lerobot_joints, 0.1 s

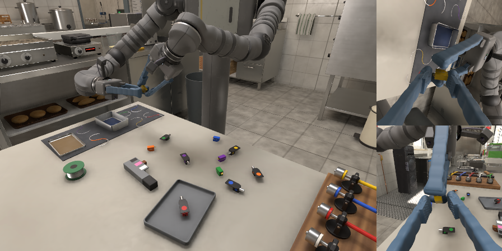R joints 18 48 -20 85 -61 78 -123, 541 -237 157, 26 97 0, 95 -26 17, 29. L joints 65 -11 -45 51 114 -110 -120, 543 -218 173, -31 -62 -72, -30 -65 69, 26. Camera 1241 33 415, -87 -13 -47, -15 99 -1
{"right_j1.pos": 17.5, "right_j2.pos": 48.1, "right_j3.pos": -20.1, "right_j4.pos": 84.7, "right_j5.pos": -61.0, "right_j6.pos": 77.5, "right_j7.pos": -123.1, "right_grip.pos": 23, "left_j1.pos": 64.6, "left_j2.pos": -11.1, "left_j3.pos": -45.1, "left_j4.pos": 51.3, "left_j5.pos": 114.1, "left_j6.pos": -109.6, "left_j7.pos": -120.1, "left_grip.pos": 21}

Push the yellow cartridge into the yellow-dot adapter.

{"right_j1.pos": 17.5, "right_j2.pos": 48.1, "right_j3.pos": -20.1, "right_j4.pos": 84.7, "right_j5.pos": -61.0, "right_j6.pos": 77.5, "right_j7.pos": -123.1, "right_grip.pos": 0, "left_j1.pos": 64.6, "left_j2.pos": -11.1, "left_j3.pos": -45.1, "left_j4.pos": 51.3, "left_j5.pos": 114.1, "left_j6.pos": -109.6, "left_j7.pos": -120.1, "left_grip.pos": 15}
